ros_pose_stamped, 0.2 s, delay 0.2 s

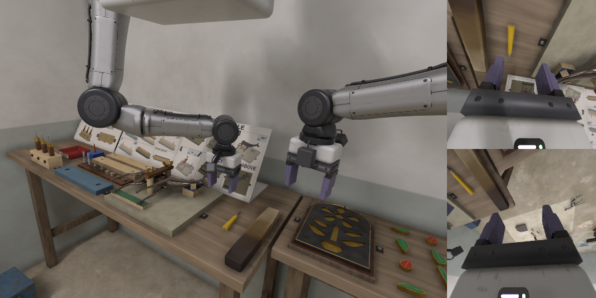R 108 -265 239, 0 0 -100, -21 -98 0, 70. L 161 -14 143, 3 0 -100, -5 100 0, 60. Base. Camera -399 -341 467, 82 48 -31, 52 -85 6
right_pose: {position: {x: 0.1083, y: -0.2651, z: 0.2393}, orientation: {x: -0.994, y: 0.106, z: 0.001, w: 0.002}}
right_gripper: {position: 0.0703}
left_pose: {position: {x: 0.1614, y: -0.0137, z: 0.1427}, orientation: {x: -0.024, y: 1.000, z: 0.000, w: 0.014}}
left_gripper: {position: 0.0602}
base: {forward: 0.0000, left: 0.0000, turn_left: 0.000}

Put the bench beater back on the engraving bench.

finished: true
